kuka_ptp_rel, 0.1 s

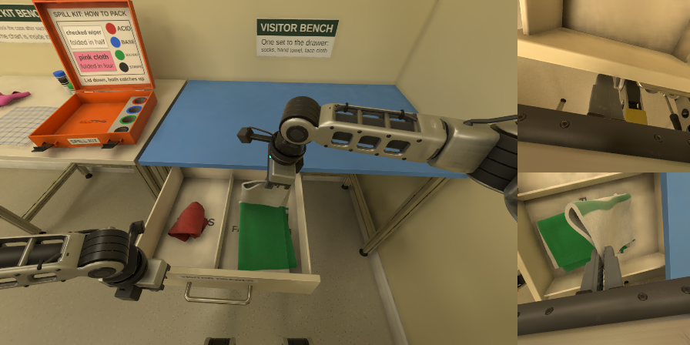R joints 75 27 -86 102 70 -76 -12, 443 -26 899, 16 20 -97, 99 -5 16, 4. L joints 52 67 -101 129 46 -66 70, 245 247 754, 0 0 -100, -5 -100 0, 0. Torso joints 423. Base. Head 0 48. Camera 119 0 1295, 67 0 -74, 0 -100 0

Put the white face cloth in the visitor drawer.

R: PTP_REL {A1 -1.77, A2 -0.07, A3 -1.09, A4 1.42, A5 -1.77, A6 0.59, A7 1.89}
R: GRIP(0.0)
